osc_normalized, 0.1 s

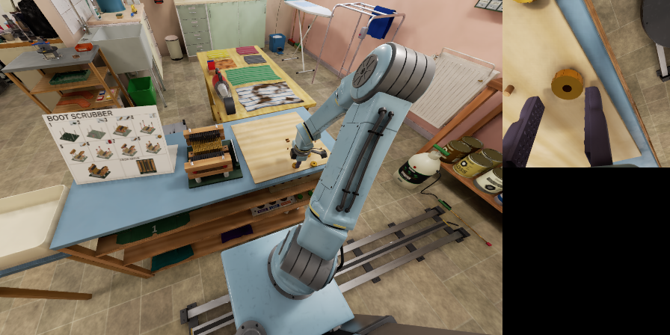R 422 -201 48, 0 0 -100, -97 25 0, 41. Base. Head -19 52. Camera 12 160 665, 59 -20 -78, -32 -95 0

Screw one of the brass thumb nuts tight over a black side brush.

[0.000, -0.001, -0.039, 0.000, 0.000, 0.000, -0.15, 0.000, 0.000, 0.000, 0.000, 0.000]
